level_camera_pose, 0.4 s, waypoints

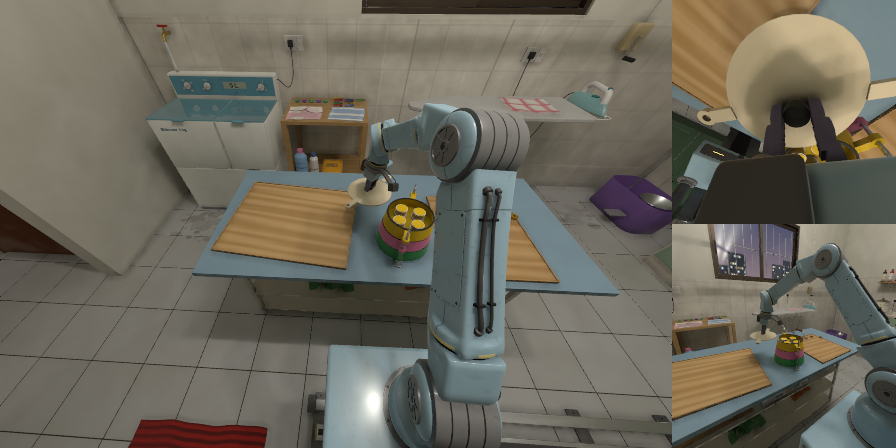R 111 486 615, -13 98 12, 70 0 72, 25. Base. Camera 675, 0 74 67, 100 0 0
R528622404487598512570500572025 B500500500

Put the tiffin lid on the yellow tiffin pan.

R559612381483598505533501594000
